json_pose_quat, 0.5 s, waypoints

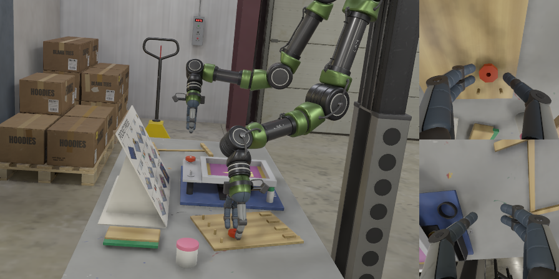R 560 -220 142, 0 -1 -100, 0 -100 1, 40, tips 0 -29 145, 12 28 147, -12 28 146. L 445 497 34, 0 0 -100, -17 99 0, 49, tips 0 33 146, 12 -32 147, -12 -32 147. Base. Camera 627 1722 587, -7 -97 -24, -100 5 8
{"right": {"position": [0.560, -0.220, 0.142], "rotation": [0.003, 1.000, -0.001, 0.000], "gripper": 0.040, "thumb": [0.000, -0.029, 0.145], "index": [0.012, 0.028, 0.147], "middle": [-0.012, 0.028, 0.146]}, "left": {"position": [0.445, 0.497, 0.034], "rotation": [0.000, -0.084, 0.996, 0.000], "gripper": 0.049, "thumb": [0.000, 0.033, 0.146], "index": [0.012, -0.032, 0.147], "middle": [-0.012, -0.032, 0.147]}, "base": [0.000, 0.000, 0.000]}

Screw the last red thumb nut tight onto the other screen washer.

{"right": {"thumb": [0.000, -0.030, 0.145]}, "left": {"position": [0.445, 0.497, 0.026], "rotation": [0.001, -0.084, 0.996, 0.000], "gripper": 0.029, "thumb": [0.000, 0.022, 0.146], "index": [0.012, -0.021, 0.147], "middle": [-0.012, -0.023, 0.147]}}
